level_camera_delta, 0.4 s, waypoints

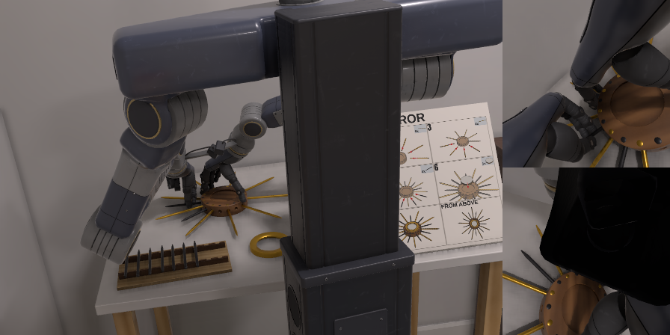R -134 647 1314, 0 100 -4, -81 3 58, 96, tips 16 -20 119, 21 109 123, 4 108 125, -12 105 122, -28 101 104. L -220 657 1309, -1 100 0, 1 0 -100, 1, tips 15 -38 124, 24 -54 126, 7 -54 126, -10 -42 56, -22 -41 51. Base. Camera 1479, -4 40 91, 100 9 0

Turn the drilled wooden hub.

R501504501501499500500t495506501i501494502m501498500r500500500l500500500 L511500500500500500499t501488496i498507497m499507497r500501500l500500500 B500500500
